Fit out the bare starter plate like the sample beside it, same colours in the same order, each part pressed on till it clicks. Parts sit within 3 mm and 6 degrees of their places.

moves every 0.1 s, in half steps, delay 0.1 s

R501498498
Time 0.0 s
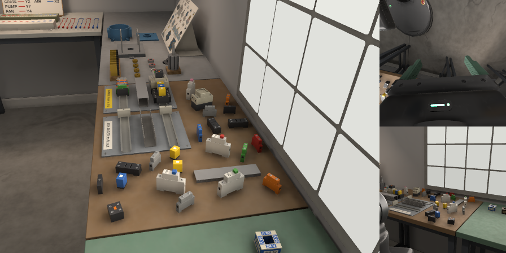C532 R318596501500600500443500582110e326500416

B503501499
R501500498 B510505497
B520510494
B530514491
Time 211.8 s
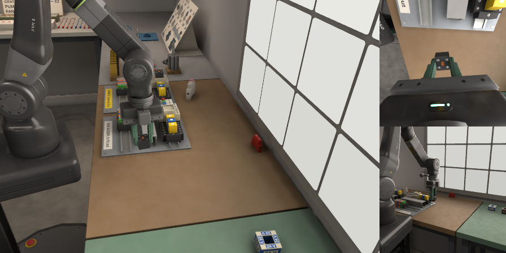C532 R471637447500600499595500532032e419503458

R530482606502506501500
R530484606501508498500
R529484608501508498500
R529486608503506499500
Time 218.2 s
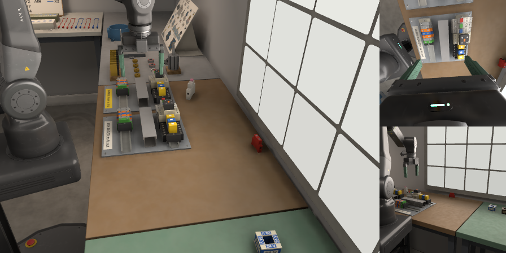C532 R465604493500600500598500520110e393497462

done
